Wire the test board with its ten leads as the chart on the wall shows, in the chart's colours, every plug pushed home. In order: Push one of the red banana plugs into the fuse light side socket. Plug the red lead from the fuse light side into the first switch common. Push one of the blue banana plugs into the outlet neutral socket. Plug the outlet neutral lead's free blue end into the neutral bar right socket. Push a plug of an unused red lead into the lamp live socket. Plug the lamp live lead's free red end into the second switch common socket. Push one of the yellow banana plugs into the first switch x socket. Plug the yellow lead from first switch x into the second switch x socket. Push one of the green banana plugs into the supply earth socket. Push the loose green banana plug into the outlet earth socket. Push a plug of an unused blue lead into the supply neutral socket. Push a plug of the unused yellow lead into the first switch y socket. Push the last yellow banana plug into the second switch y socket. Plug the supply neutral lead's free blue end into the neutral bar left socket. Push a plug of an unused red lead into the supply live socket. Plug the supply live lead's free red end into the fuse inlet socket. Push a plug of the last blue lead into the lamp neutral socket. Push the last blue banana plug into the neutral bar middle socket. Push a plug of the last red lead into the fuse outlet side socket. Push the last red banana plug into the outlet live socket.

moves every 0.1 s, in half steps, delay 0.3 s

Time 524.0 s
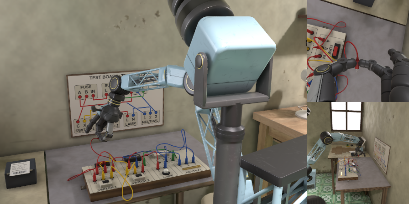C516 R436638576459590487452490587004t500484658i530595676m500511661r470596676e548554509

R445502425491510520500
R447508426492510518500
R445512425494508517500
R451518431497506514500
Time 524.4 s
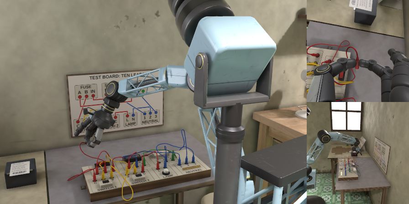C516 R426638563448584485458490590004t500484658i530595676m500511661r470596676e550551505

R458524444497504511500
R471530461497504508500
R485538481e501512518
R495544491
